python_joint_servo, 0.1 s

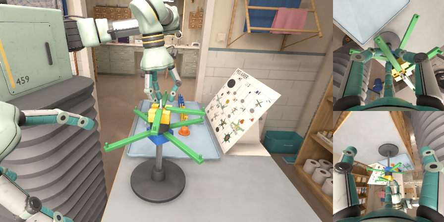R joints 79 81 -66 136 -94 78 80, 349 -233 268, 18 55 -81, -70 65 29, 142, tips 0 -82 147, 71 41 146, -71 41 146. L joints 101 32 -85 124 -127 117 59, 425 112 264, 19 2 -98, 98 11 19, 35, tips 0 25 147, 22 -12 147, -22 -13 147. Torso joints 427. Base. Camera 552 -400 471, -19 88 -43, 97 24 5
right.servo_j([1.383, 1.407, -1.151, 2.382, -1.635, 1.369, 1.402])
right.gripper.move(0.142)
right.move_thumb(0.000, -0.082, 0.147)
right.move_index(0.071, 0.041, 0.146)
right.move_middle(-0.071, 0.041, 0.146)
left.servo_j([1.758, 0.564, -1.491, 2.162, -2.210, 2.036, 1.030])
left.gripper.move(0.035)
left.move_thumb(0.000, 0.025, 0.147)
left.move_index(0.022, -0.012, 0.147)
left.move_middle(-0.022, -0.013, 0.147)
torso.move(0.427)
base.move(0.000, 0.000, 0.000)

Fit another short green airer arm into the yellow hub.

right.move_thumb(0.000, -0.083, 0.147)
left.servo_j([1.759, 0.578, -1.492, 2.169, -2.209, 2.035, 1.023])
left.gripper.move(0.039)
left.move_thumb(0.000, 0.028, 0.147)
left.move_index(0.024, -0.013, 0.147)
left.move_middle(-0.025, -0.014, 0.147)
